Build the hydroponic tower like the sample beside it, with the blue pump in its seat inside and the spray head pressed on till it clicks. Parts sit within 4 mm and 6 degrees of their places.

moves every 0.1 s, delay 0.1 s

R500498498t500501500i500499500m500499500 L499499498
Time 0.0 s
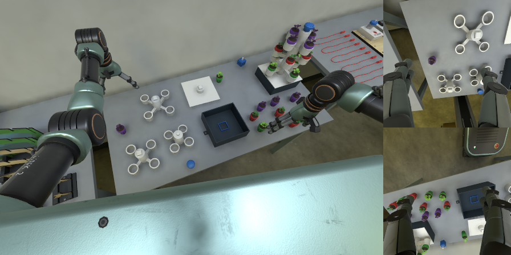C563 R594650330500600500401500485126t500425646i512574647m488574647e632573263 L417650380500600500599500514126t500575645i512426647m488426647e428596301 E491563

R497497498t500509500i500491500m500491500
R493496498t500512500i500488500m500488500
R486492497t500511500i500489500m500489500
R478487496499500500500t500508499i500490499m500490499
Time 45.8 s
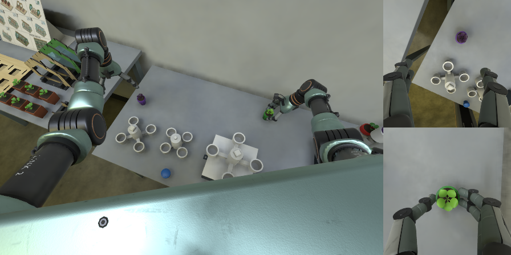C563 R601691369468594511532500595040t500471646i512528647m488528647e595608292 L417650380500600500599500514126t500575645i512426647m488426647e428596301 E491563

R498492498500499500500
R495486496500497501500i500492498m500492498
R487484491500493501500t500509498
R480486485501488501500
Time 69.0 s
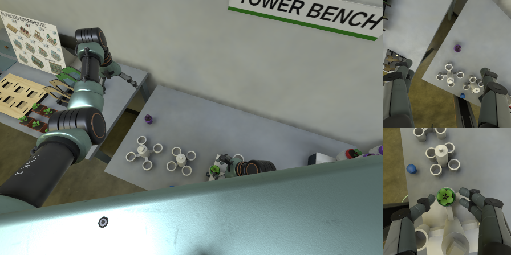C563 R527684297457587524549500587049t500467645i512532647m488533647e565617206 L417651380500600500599500514126t500575645i512426647m488426647e429595301 E491563

R545477511496510495500
R550488513496511495500
R552497514497512495500
R552504513497512495500
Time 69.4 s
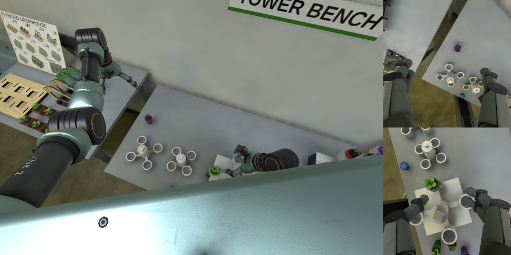C563 R542674301465590525558500581073t500455645i512544647m488544647e594611214 L417651380500600500599500514126t500575645i512426647m488426647e429595301 E491563

R551513511497512496500
R546520508497511497500
R533525503498508498500
R518526500500505498500
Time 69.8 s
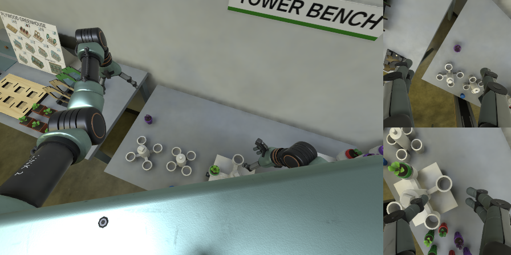C563 R562678306474593525571500571074t500454645i512545647m488545647e617597227 L417651380500600500599500514126t500575645i512426647m488426647e428595301 E491563

R506519499
R501509498
R500503499
hold
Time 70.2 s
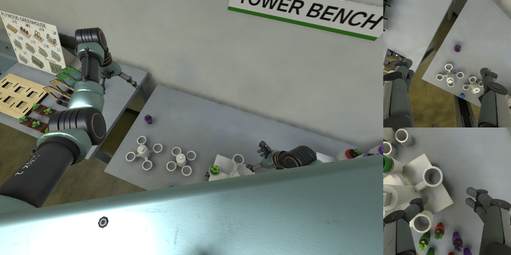C563 R570687307478594526575500566074t500454645i512545647m488545647e613600225 L417651380500600500599500514126t500575645i512426647m488426647e428596301 E491563

hold
hold
hold
R499499498 B493503493
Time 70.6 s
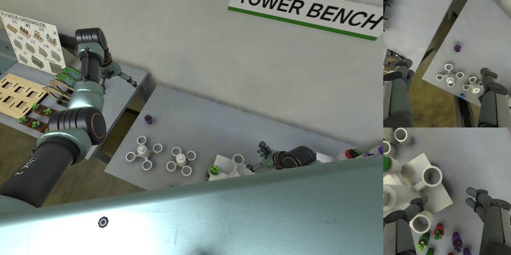C563 R570688307478594526575499566074t500454645i512545647m488545647e613601225 L417651380500600500599500514126t500575645i512426647m488426647e428595301 E491563

B480509480
R499499497500500500500 B465516466
B453521456
B446524450
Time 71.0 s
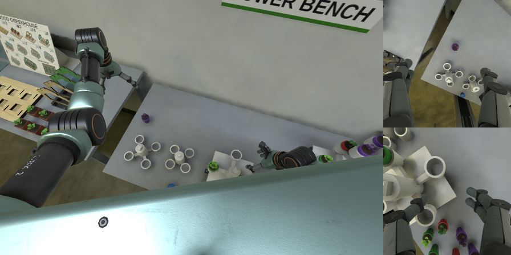C563 R570688305478594525575500566074t500454645i512545647m488545647e612600217 L417651378500600499599500514126t500575645i512426647m488426647e428596296 E491563

B445526448
B449524451
B457520457
B469514468
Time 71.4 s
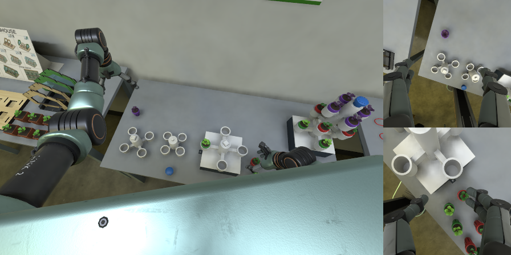C563 R569687307478594526575499566074t500454645i512545647m488545647e611601222 L417650380500600500599500514126t500575645i512426647m488426647e428596301 E491563

B482508481
hold
hold
hold
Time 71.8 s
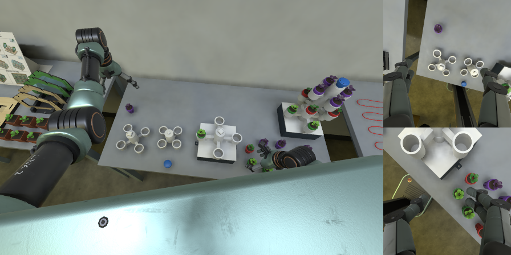C563 R570687308478594526575499566074t500454645i512545647m488545647e613601227 L417650381500600500599500514126t500575645i512426647m488426647e429595303 E491563

hold
hold
hold
hold
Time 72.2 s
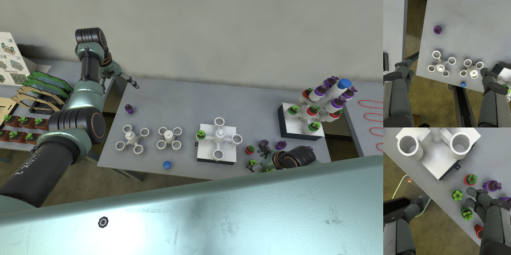C563 R570688306478594526575500566074t500454645i512545647m488545647e613601224 L417651380500600500599500514126t500575645i512426647m488426647e428595300 E491563

hold
hold
R502504501
R505509502
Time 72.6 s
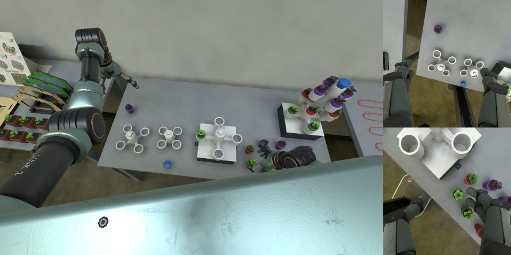C563 R570688307478594526575500566074t500454645i512545647m488545647e613601225 L417651380500600500599500514126t500575645i512426647m488426647e428595301 E491563

R510516503
R513521505
R515526507
R515528507
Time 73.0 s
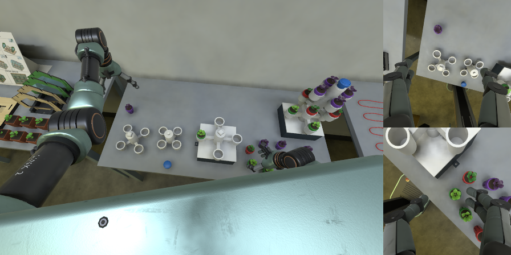C563 R574694309478594526575500566074t500454645i512545647m488545647e610604226 L417651380500600500599500514126t500575645i512426647m488426647e428595301 E491563

R512525505500501500500
R508519503
R504511501
R501505500
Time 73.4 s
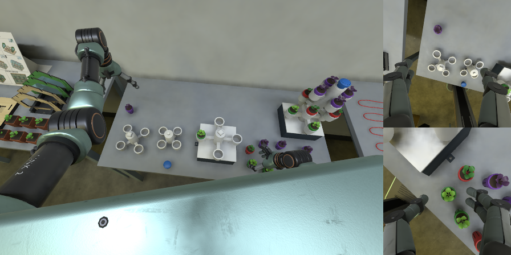C563 R578705311478594526576500565074t500454645i512545647m488545647e605610228 L417651380500600500599500514126t500575645i512426647m488426647e428595301 E491563

R500501499
hold
R500499499
hold
R499500499t500504500i500496500m500496500
R499506499t500505500i500495500
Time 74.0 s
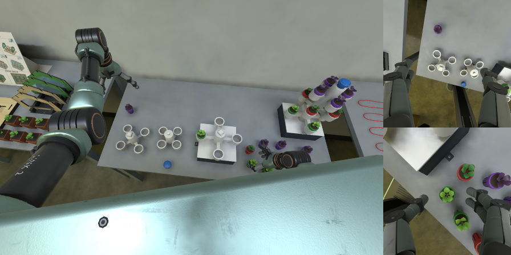C563 R579706311478594526576500565074t500454645i512545647m488545647e604611228 L417651380500600500599500514126t500575645i512426647m488426647e428595301 E491563

R500514499t500505500m500495500
R500522499500499500500t500505500i500495500m500495500
R499527499t500505500i500495500m500495500
R499525499t500505500i500495500m500495500
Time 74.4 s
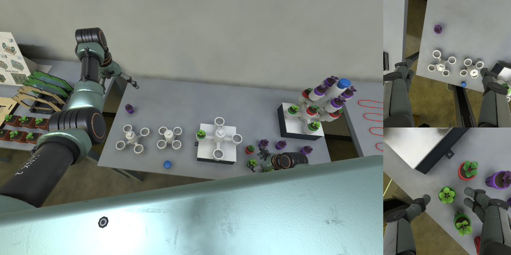C563 R579712311478594526575500566064t500459645i512540647m488540647e600614229 L417651380500600500599500514126t500575645i512426647m488426647e428595301 E491563

R499520499t500505500i500495500m500495500
R500512499t500505500i500495500m500495500
R500505499t500505500i500495500m500495500
Rt500505500i500495500m500495500
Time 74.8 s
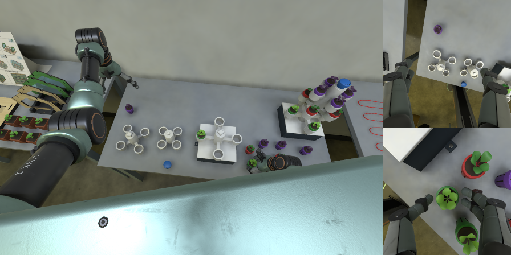C563 R579720311477594525575500566054t500464645i512535647m488535647e595618232 L417651380500600500599500514126t500575645i512426647m488426647e428595301 E491563

R500500499t500505500i500495500m500494500
Rt500505500i500494500m500494500
Rt500505500i500494500m500494500
Rt500501500i500499500m500499500
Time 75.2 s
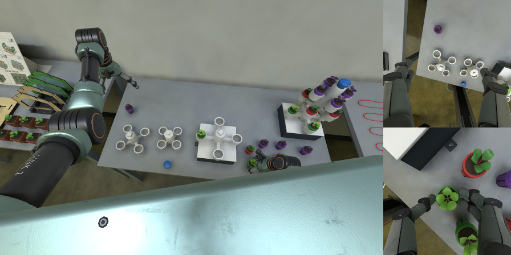C563 R579721311477594525575500566043t500470646i512530647m488530647e594619232 L417651380500600500599500514126t500575645i512426647m488426647e428596301 E491563

Rt500504499i500497499m500497499
Rt500508498i500495498m500495498
Rt500510497i500493498m500492498
R500498499m500493498
R499492499t500510498i500493499
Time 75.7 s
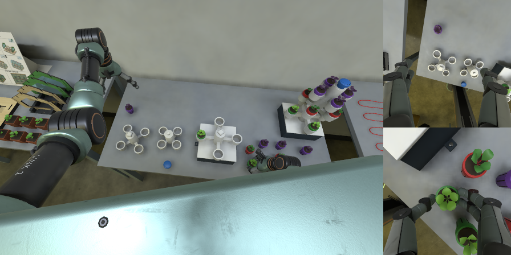C563 R579721311478594525575500566040t500471646i512528647m488528647e594619232 L417651380500600500599500514126t500575645i512426647m488426647e428595301 E491563

R499483499
R499472501m500493499
R498463503
R496455507
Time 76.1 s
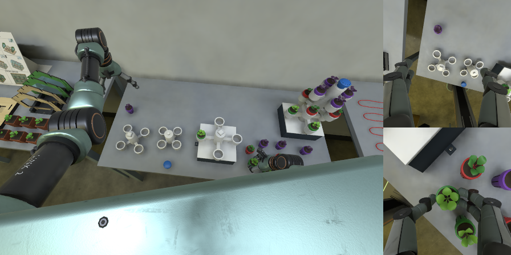C563 R579715311478594526575500566040t500472646i512528647m488528647e598616230 L417651380500600500599500514126t500575645i512426647m488426647e428595301 E491563

R493450511500500501500
R488449518
R483453523501501501500
R478459529501501501500
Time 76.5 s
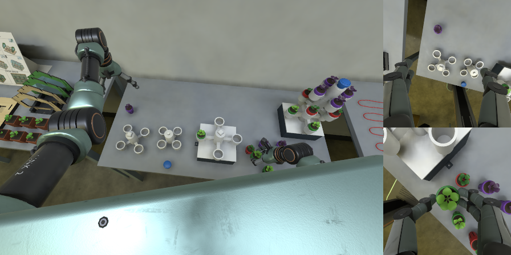C563 R576696316477594525575500566040t500472646i512528647m488528647e609608231 L417651380500600500599500514126t500575645i512426647m488426647e428595301 E491563

R474466533
R470472537501500501500
R466479539501501501500
R464486540
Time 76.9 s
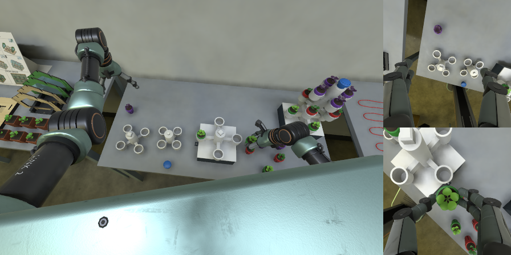C563 R566681330476593527576501565040t500472646i512528647m488528647e604613239 L417651380500600500599500514126t500575645i512426647m488426647e428595301 E491563

R463491540500501500500
R462494540500501500500
R462497539500502499500
R463501537500502499500
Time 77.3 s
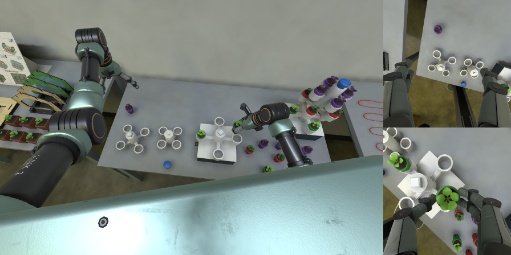C563 R553678345476593527577501564040t500472646i512528647m488528647e582627253 L417651380500600500599500514126t500575645i512426647m488426647e428596301 E491563

R466505534500502499500
R475511525
R485516515500501499500
R494514506
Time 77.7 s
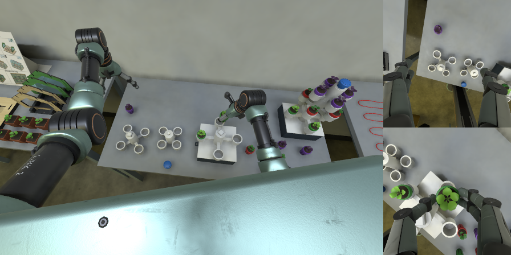C563 R538680361478594527578501562040t500472646i512528647m488528647e563630266 L417651380500600500599500514126t500575645i512426647m488426647e429596300 E491563

R499508501
hold
hold
hold
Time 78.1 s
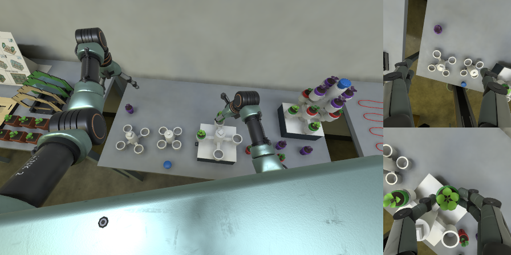C563 R537684363479594527579500562040t500472646i512528647m488528647e560630267 L417651380500600500599500514126t500575645i512426647m488426647e429596300 E491563

R501504498
R501510497
R501515498
R500517498
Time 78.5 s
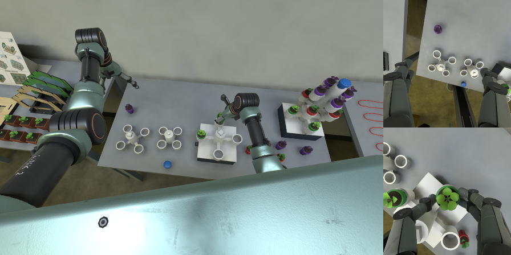C563 R537686362479594527579500562040t500472646i512528647m488528647e560630267 L417651380500600500599500514126t500575645i512426647m488426647e429596300 E491563

R500515499500500500500
R500512499
R500507499
R500504499
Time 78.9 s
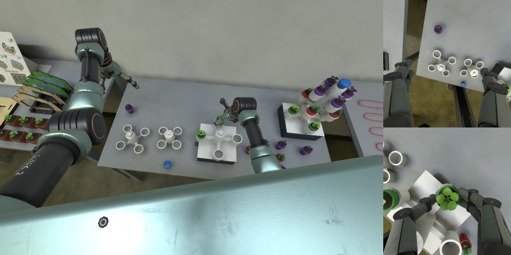C563 R537694362479594527579500562040t500472646i512528647m488528647e560630267 L417651380500600500599500514126t500575645i512426647m488426647e429596301 E491563

R500501499
hold
hold
R500498499t500504499i500496499m500496499
R500496499t500499500i500499500m500499500
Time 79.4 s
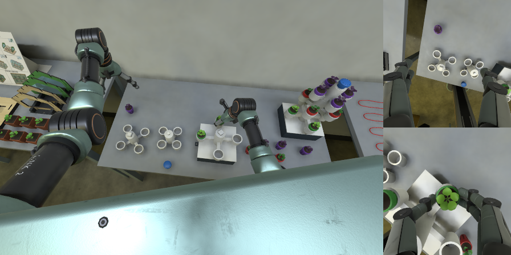C563 R537694362479594527579500562040t500472646i512528647m488528647e559630268 L417651380500600500599500514126t500575645i512426647m488426647e429596301 E491563

R500492499t500498500i500502500m500502500
R500486499t500498500i500503500m500503500
R501476499t500497500i500505500m500505500
R502466498t500493500i500508500m500508500
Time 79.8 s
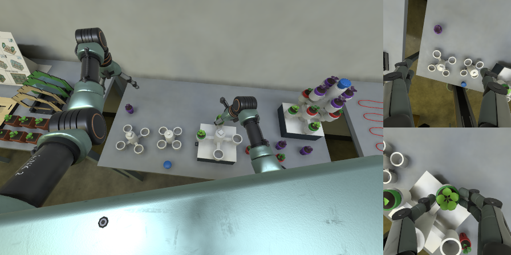C563 R537692362479594527579500562044t500469646i512530647m488530647e560630267 L417651380500600500599500514126t500575645i512426647m488426647e429596300 E491563

R507457496t500485500i500515500m500515500
R513452493i500512500
R523458486500501500500
R533468478m500503499
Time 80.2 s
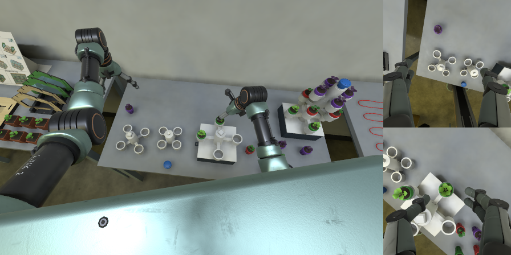C563 R541673360479594527579500562070t500456646i512543647m488543647e564630266 L417651380500600500599500514126t500575645i512426647m488426647e429596301 E491563

R540487471499501500500
R542502468499501500500
R543513466500501500500
R540518466500501500500
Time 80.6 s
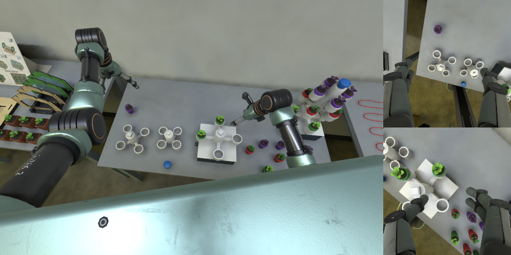C563 R556669349480594527580500560074t500454646i512545647m488545646e584626258 L417651380500600500599500514126t500575645i512426647m488426647e428596301 E491563

R537521465500502500500
R536523464
R534524464
R534525463500501500500
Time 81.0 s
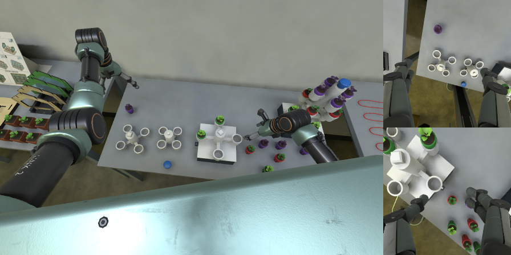C563 R572678335480594528581500559074t500454646i512545647m488545646e606613245 L417651380500600500599500514126t500575645i512426647m488426647e428596301 E491563

R532525464
R532526463500502500500
R530526462
R529525462
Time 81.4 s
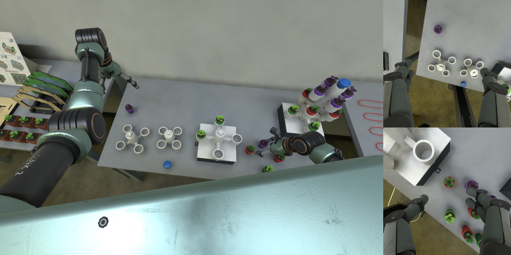C563 R585689320481594528582500557074t500454646i512545647m488545646e618599237 L417651380500600500599500514126t500575645i512426647m488426647e428596301 E491563

R528526462500501499500
R525526466
R519524473500501500500
R512520482500501500500
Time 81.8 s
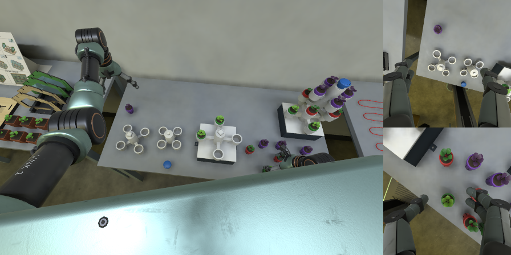C563 R595699307481594528583500556074t500454646i512545647m488545646e621593231 L417651380500600500599500514126t500575645i512426647m488426647e428595301 E491563

R506514490
R502508496
R500503499
hold
